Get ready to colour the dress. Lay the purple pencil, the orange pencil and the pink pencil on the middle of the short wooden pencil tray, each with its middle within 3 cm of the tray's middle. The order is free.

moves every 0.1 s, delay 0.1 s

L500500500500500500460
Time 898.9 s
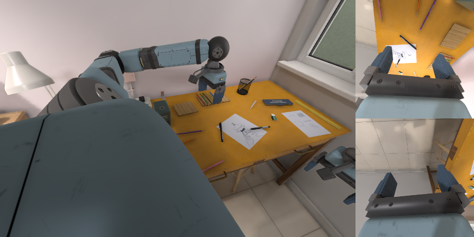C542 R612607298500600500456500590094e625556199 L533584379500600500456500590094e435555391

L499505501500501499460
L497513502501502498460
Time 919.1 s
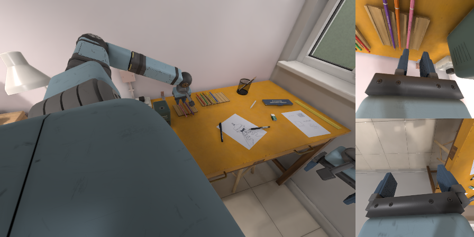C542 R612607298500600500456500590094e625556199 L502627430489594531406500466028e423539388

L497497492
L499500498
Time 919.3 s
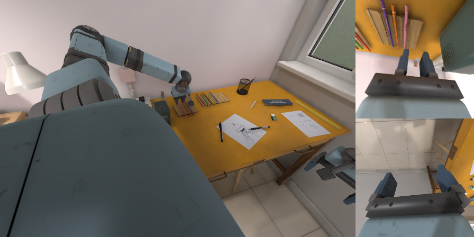C542 R611607298500600500456500590094e625556199 L501624426489594531406500465028e421534387

hold
hold
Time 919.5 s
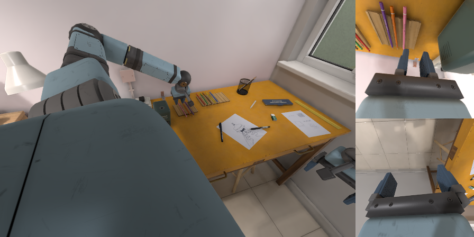C542 R611607298500600500456500590094e625556199 L501624425489595531406500465028e421533387

hold
hold
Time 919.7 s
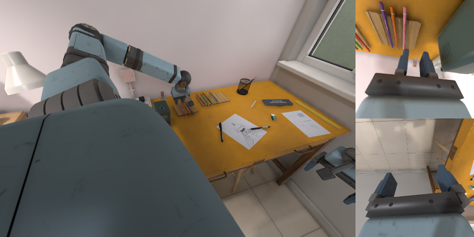C542 R611607298500600500456500590094e625556199 L501624425489595530406500465028e421533387

hold
hold
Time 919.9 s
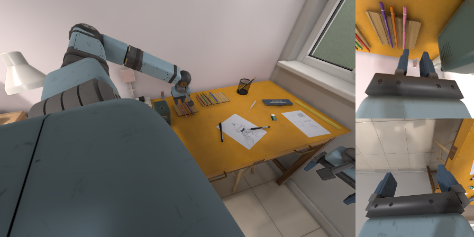C542 R611607298500600500456500590094e625556199 L501624425489595530406500465028e421533387

hold
hold
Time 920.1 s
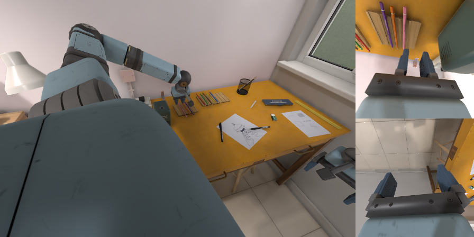C542 R611607298500600500456500590094e625556199 L501624425489595530406500465028e421533387

done
